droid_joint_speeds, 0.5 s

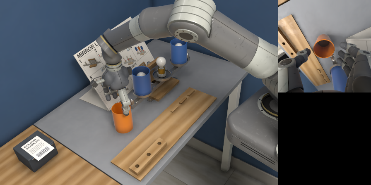R joints -62 47 -48 95 22 65 -2, 583 269 141, 3 -1 -100, 96 -28 3, 91, tips 0 -58 176, 30 56 178, 0 56 178, -30 56 178. Torso joints 814. Base. Camera -240 796 948, 62 -48 -62, -66 -74 -9

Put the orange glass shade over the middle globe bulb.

[0.01, 0.04, 0.02, 0.01, 0.06, -0.05, -0.01, 0.41, 0.000, 0.000, 0.000, 0.000, 0.000, 0.000, 0.000, 0.000, 0.000, 0.000, 0.000, 0.000, 0.000, 0.000, 0.000, 0.000]
